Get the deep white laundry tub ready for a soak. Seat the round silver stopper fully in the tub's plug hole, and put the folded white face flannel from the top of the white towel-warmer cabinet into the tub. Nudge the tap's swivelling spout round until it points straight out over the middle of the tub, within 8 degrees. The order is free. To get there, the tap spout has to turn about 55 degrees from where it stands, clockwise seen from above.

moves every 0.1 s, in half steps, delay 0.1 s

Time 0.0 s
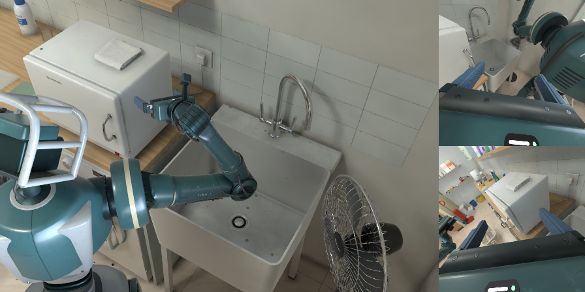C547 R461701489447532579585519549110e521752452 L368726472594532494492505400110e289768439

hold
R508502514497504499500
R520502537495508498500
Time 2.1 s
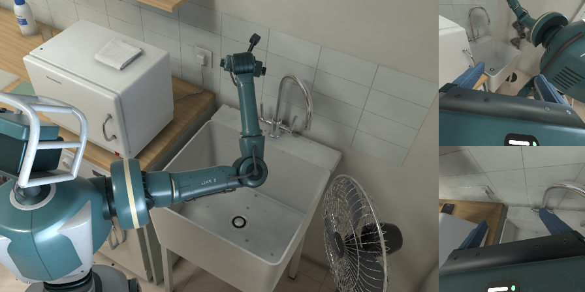C547 R531718543510564576597509480110e526736447 L368726472594532494492505400110e289768439

R596544459491516495500
R594544460492518497500
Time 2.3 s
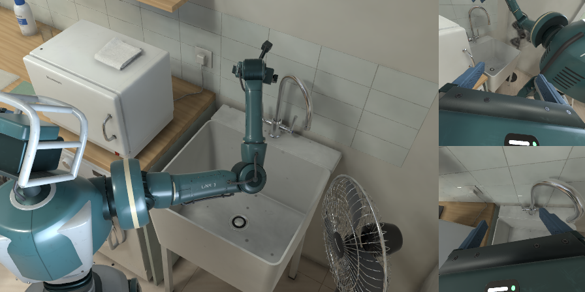C547 R541723538515566573596507474110e526742447 L368726472594532494492505400110e289768439

R596546459491518495500
R596546459489516496500
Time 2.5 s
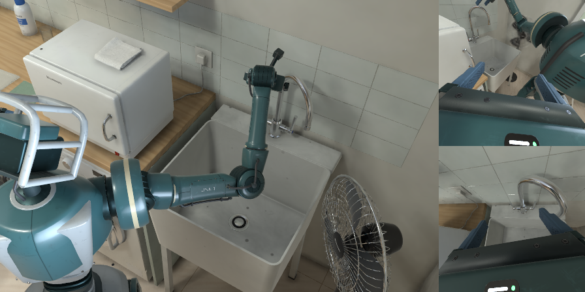C547 R551728534520568570595505468110e525746446 L368726472594532494492505400110e289768439

R592548467489516496500
R586552478491516495500
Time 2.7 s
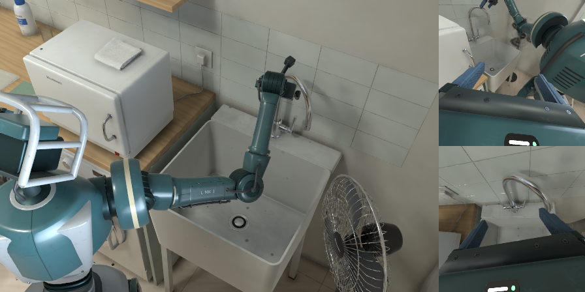C547 R561733531525571566593503463110e525747446 L368726472594532494492505400110e289768439

R573556497494514496500
R555558516
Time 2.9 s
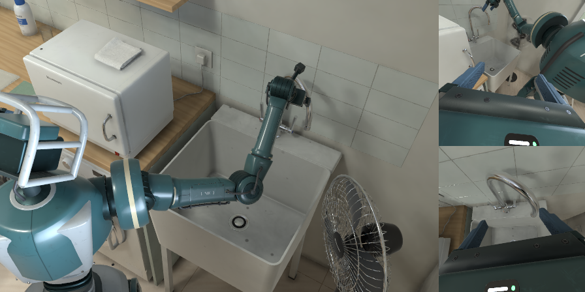C547 R567738530528572564591501459110e524748445 L368726472594532494492505400110e289768439

R539556531
R527556543
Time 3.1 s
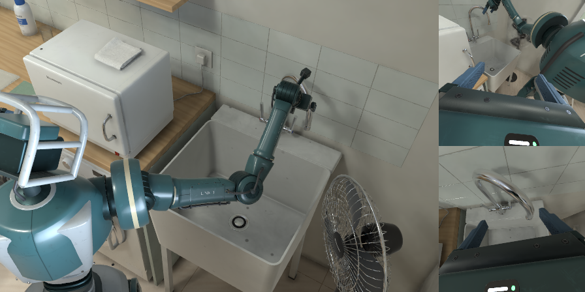C547 R574745533530572562590500457110e524748446 L368726472594532494492505400110e289768439

R518546542
R512536534
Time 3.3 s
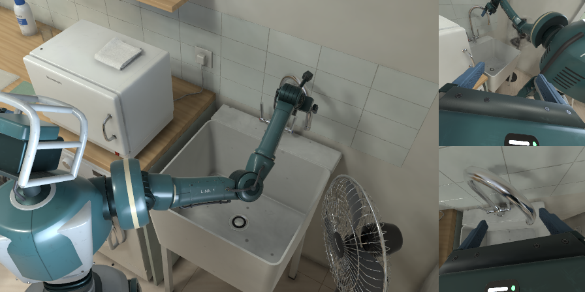C547 R576751538530572562590500457110e524747447 L368726472594532494492505400110e289768439

R508520523
R502510510
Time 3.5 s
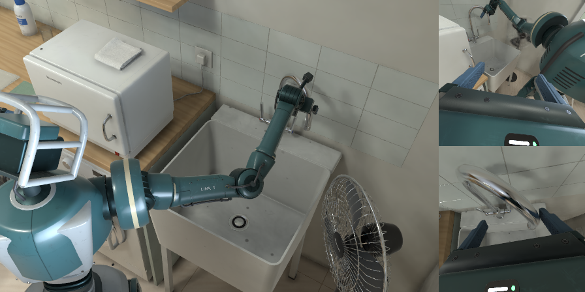C547 R577753540530572562590500457110e525745447 L368726472594532494492505400110e289768439

hold
hold
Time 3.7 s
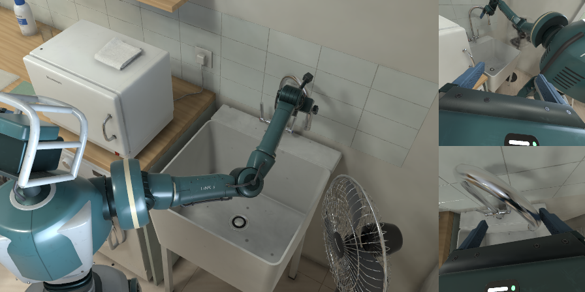C547 R577753540530572562590500457110e525745447 L368726472594532494492505400110e289768439

R494500502
R476500506500504500500
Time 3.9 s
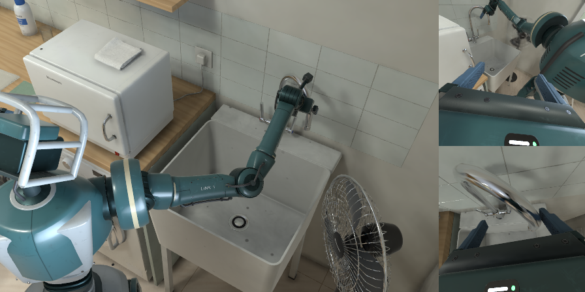C547 R577753540530572563590500457110e525746447 L368726472594532494492505400110e289768439

R456500508500510500500
R441500510501512502500
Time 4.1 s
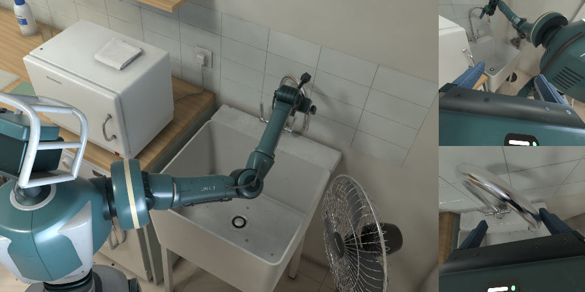C547 R574753540532572561589499454110e524746447 L368726472594532494492505400110e289768439

R439500509503512501500
R440502508503514501500
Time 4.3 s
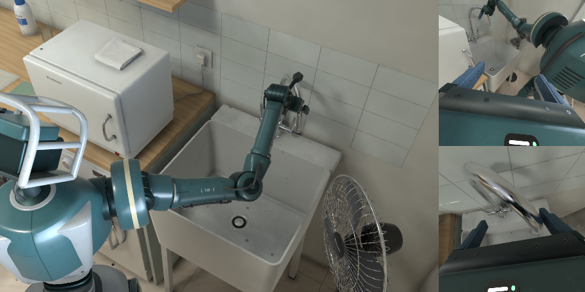C547 R567753541537572559585499448110e524750446 L368726472594532494492505400110e289768439

R440504508501514502500
R441504510501514502500
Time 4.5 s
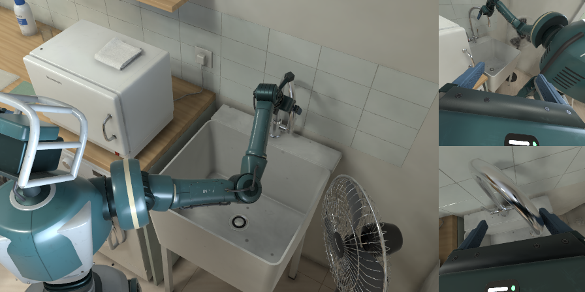C547 R561753541540572557582499443110e523751446 L368726472594532494492505400110e289768439

R442502512501514502500
R443500514501516502500
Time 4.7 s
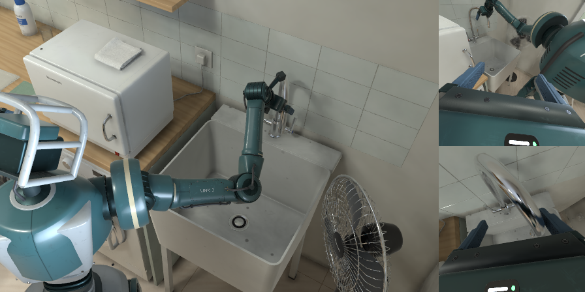C547 R555753542543572554579500438110e523750446 L368726472594532494492505400110e289768439

R443500518500516500500
R445500524500516500500
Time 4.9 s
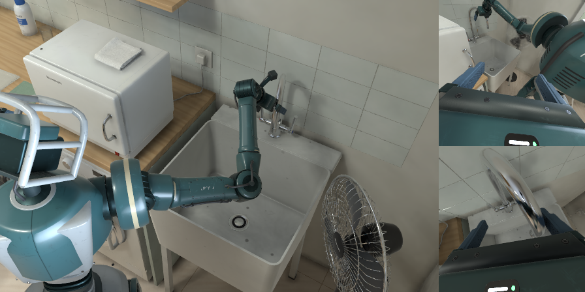C547 R549754544546572551574500433110e524747448 L368726472594532494492505400110e289768439

R448500525500516500500
R456500523500514500500
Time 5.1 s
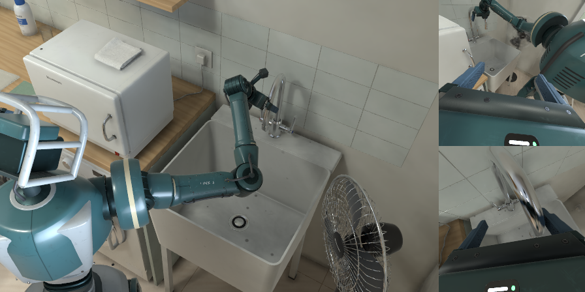C547 R543754546550572548570500429110e524742450 L368726472594532494492505400110e289768439

R464498522500512500500
R477500517e488506527
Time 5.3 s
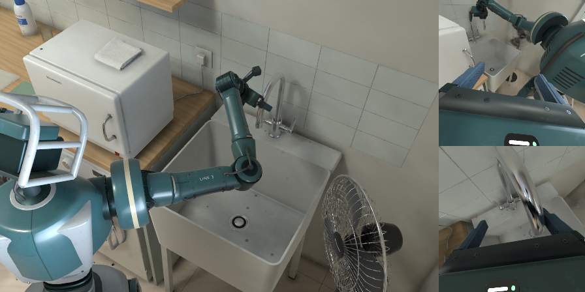C547 R540753548552572546566500425110e523742455 L368726472594532494492505400110e289768439

Re497498508
hold
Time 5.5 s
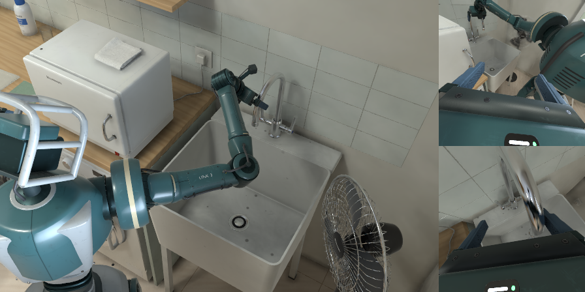C547 R538754549552572545566499425110e522742456 L368726472594532494492505400110e289768439

R500500500
R497496497
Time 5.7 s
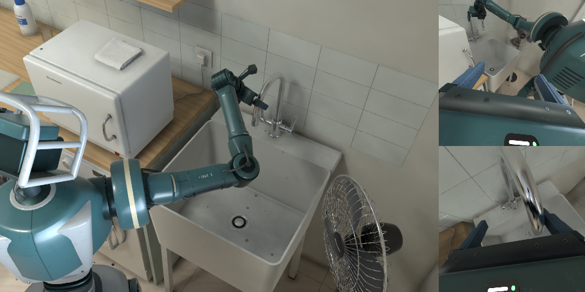C547 R538754549552572545566500425110e522742456 L368726472594532494492505400110e289768439

R488480483
R479460467
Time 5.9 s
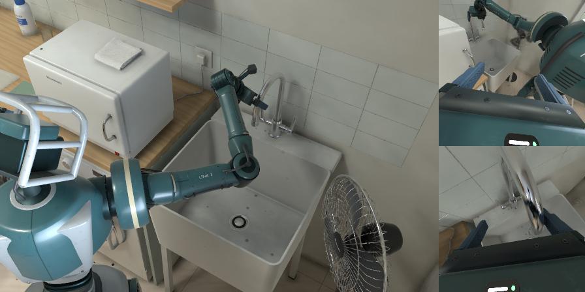C547 R537752548552572545566500425110e523741455 L368726473594532494492504400110e289768439

R462440458
R445430458
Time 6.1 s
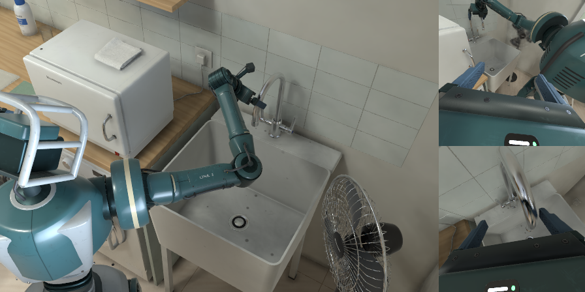C547 R534746544552572546566500425110e524737453 L368726472594532494492505400110e289768439

R436434473500488500500
R432444488501474502500
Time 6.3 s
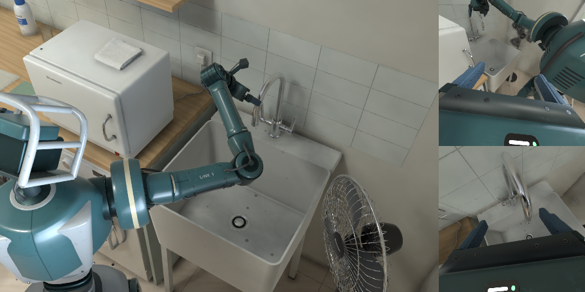C547 R527739540551572548568500427110e524736454 L368726472594532494492504400110e289768439

R429452502498464501500
R422456512498462501500
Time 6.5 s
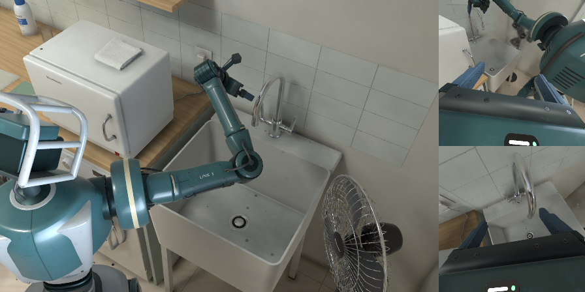C547 R520734540544572553577500436110e523736455 L368726472594532494492505400110e289768439

R415458521498460501500e478510544
R414460524500460500500e476500545
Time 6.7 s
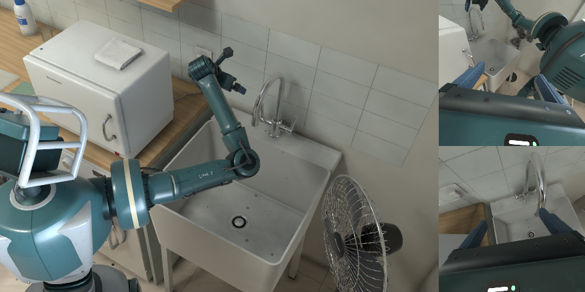C547 R513730541538572557583499445110e522737458 L368726472594532494492505400110e289768439

R414460524500460500500e477492543
R414462524500462500500e472490547
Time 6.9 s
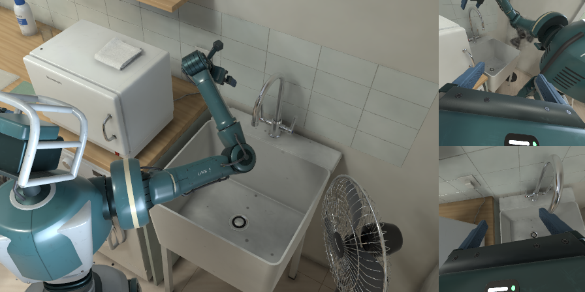C547 R502725544528572563592499461110e518737465 L368726472594532494492505400110e289768439

R414462524501462502500e471486545
R414462522499460503500e471482543
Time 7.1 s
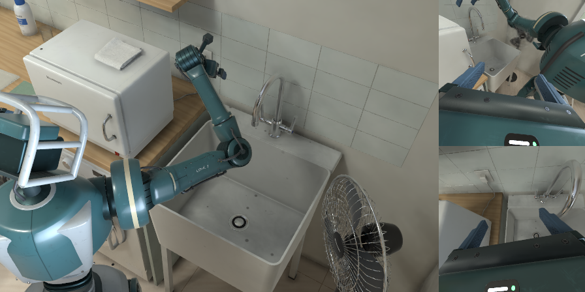C547 R493721547518573566597499474110e515735470 L368726472594532494492505400110e289768439

R415460519500460500500e475472537
R413460520500462500500
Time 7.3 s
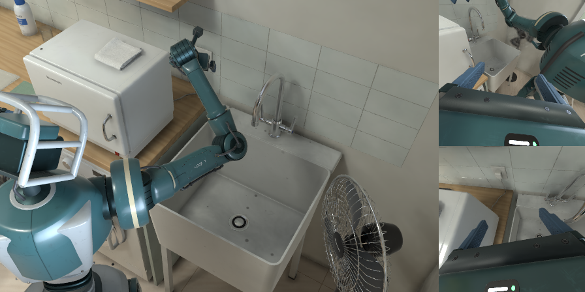C547 R484717549508573568599499489110e512733474 L368726472594532494492505400110e289768439

R414464522500462500500
R413470525498460501500e466478537
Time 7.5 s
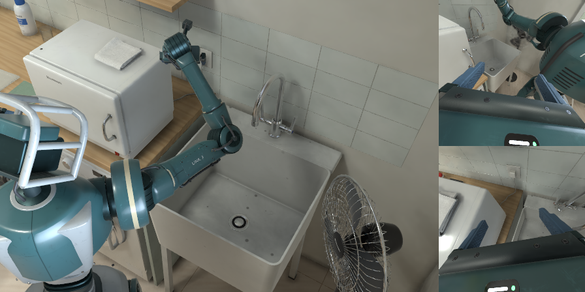C547 R477714550501573568600499499110e510732477 L368726472594532494492505400110e289768439

R417476525500462500500e470476531
R417480525501462502500
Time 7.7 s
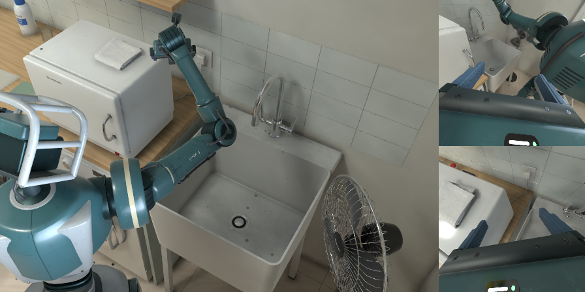C547 R466710554489573567599499517110e504728483 L368726472594532494492505400110e289768439

R418488527501460502500
R419492530500460500500
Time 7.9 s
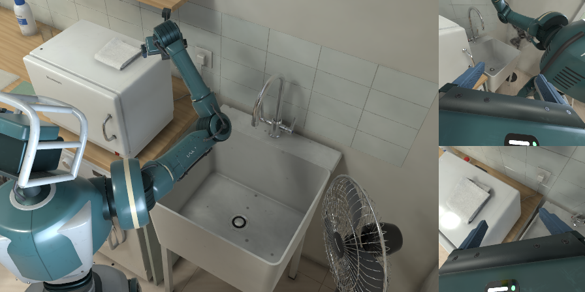C547 R459709556482573566596499527110e502727484 L368726472594532494492505400110e289768439

R424498531500462500500
R422500531498462501500
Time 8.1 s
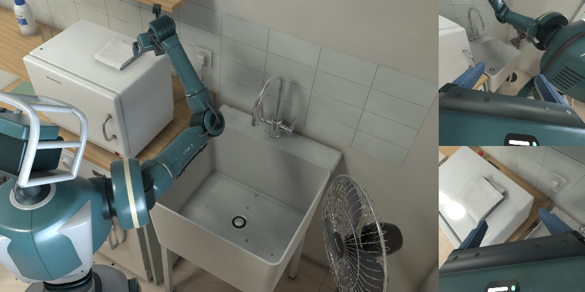C547 R448708560471574561590499544110e495726490 L368726472594532494492505400110e289768439

R422504531498462501500
R422504531500462500500
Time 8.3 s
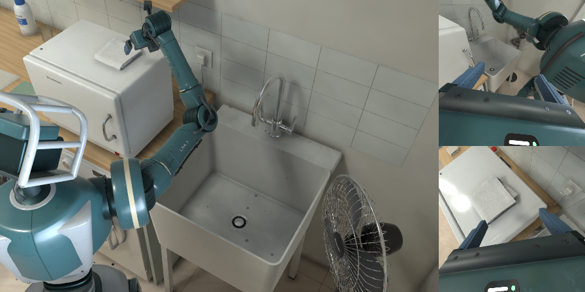C547 R440708563462574555582500557110e489725493 L368726472594532494492505400110e289768439

R424504531501462502500
R428504529501464502500
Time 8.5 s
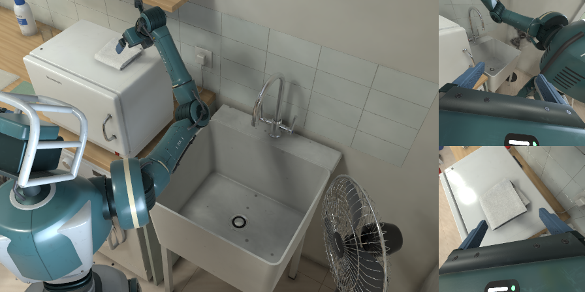C547 R432709567454574549573500568110e483724496 L368726472594532494492505400110e289768439

R439504524500468500500
R451502519500476500500
